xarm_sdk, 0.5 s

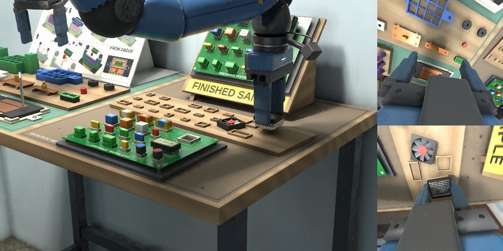R 557 -393 864, 0 -1 -100, 100 0 0, 44. L 532 174 956, 9 -1 -100, 14 -99 2, 94. Base. Camera -413 -874 1217, 78 53 -33, 56 -83 -2
right.set_servo_cartesian([556.6, -392.8, 864.1, 179.9, 0.4, 89.9])
right.set_gripper_position(394)
left.set_servo_cartesian([532.3, 174.1, 956.4, 178.9, -4.9, 8.1])
left.set_gripper_position(850)
base.move(0.0, 0.0, 0.0)

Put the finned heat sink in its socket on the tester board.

right.set_servo_cartesian([516.8, -368.0, 881.6, 179.9, 0.4, 88.9])
right.set_gripper_position(305)
left.set_servo_cartesian([532.2, 174.2, 956.5, 178.9, -4.9, 8.1])
base.move(0.0, -0.1, 0.0)
